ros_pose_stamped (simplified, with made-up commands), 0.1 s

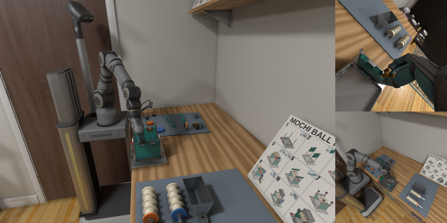R 272 -398 948, 1 26 -97, 4 -96 -26, 13, tips 12 27 104, 20 52 105, 5 53 105. Base. Camera 311 -1196 1391, 10 93 -37, 99 -13 -5
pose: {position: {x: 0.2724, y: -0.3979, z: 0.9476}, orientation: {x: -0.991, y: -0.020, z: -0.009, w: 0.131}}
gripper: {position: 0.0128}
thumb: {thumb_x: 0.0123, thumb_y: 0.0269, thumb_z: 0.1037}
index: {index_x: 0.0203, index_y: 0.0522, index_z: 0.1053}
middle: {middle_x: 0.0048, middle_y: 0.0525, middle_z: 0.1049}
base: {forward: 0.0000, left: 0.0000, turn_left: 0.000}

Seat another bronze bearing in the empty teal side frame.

pose: {position: {x: 0.2723, y: -0.3958, z: 0.9453}, orientation: {x: -0.991, y: -0.020, z: -0.009, w: 0.131}}
gripper: {position: 0.0000}
thumb: {thumb_x: 0.0146, thumb_y: 0.0426, thumb_z: 0.0988}
index: {index_x: 0.0187, index_y: 0.0435, index_z: 0.1029}
middle: {middle_x: 0.0050, middle_y: 0.0446, middle_z: 0.1017}
base: {forward: 0.0000, left: 0.0001, turn_left: 0.000}
